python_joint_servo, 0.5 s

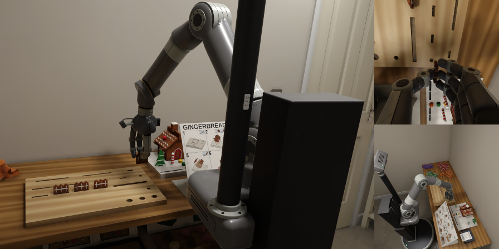R joints -24 30 -3 105 -12 44 4, 588 204 117, 12 1 -99, 99 12 12, 3, tips 0 -16 176, 30 10 178, 0 10 178, -30 9 178. Torso joints 804. Base. Camera -630 497 594, 90 -36 -26, -35 -93 7
arm.servo_j([-0.422, 0.529, -0.047, 1.832, -0.216, 0.777, 0.074])
arm.gripper.move(0.003)
arm.move_thumb(0.000, -0.016, 0.176)
arm.move_index(0.030, 0.010, 0.178)
arm.move_middle(0.000, 0.010, 0.178)
arm.move_ring(-0.030, 0.009, 0.178)
torso.move(0.804)
base.move(0.000, 0.000, 0.000)

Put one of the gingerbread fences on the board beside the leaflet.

arm.servo_j([-0.219, 0.525, -0.031, 1.936, -0.156, 0.653, -0.109])
arm.gripper.move(0.000)
arm.move_thumb(0.000, -0.012, 0.175)
arm.move_index(0.030, 0.009, 0.177)
arm.move_middle(0.000, 0.007, 0.176)
arm.move_ring(-0.030, 0.007, 0.177)
